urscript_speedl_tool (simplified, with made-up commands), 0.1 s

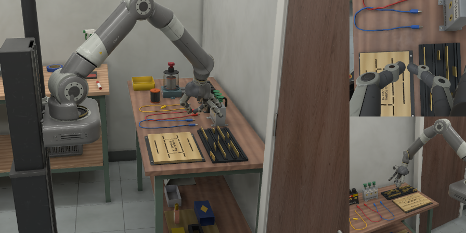R 90 779 1982, -12 91 40, 99 10 7, 3, tips 0 -17 175, 30 123 159, 0 9 176, -30 123 159. Base. Camera 911, 0 38 93, 100 -1 0

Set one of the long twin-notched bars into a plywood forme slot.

speedl(in_tool([-0.031, 0.093, 0.097, -0.19, -0.60, -0.15]), a=5)
rq_move(240)
set_thumb([0.000, 0.026, -0.009])
set_index([0.000, 0.000, 0.000])
set_middle([0.000, 0.011, 0.006])
set_ring([0.000, 0.000, 0.000])
set_base([0.000, 0.000, 0.00])
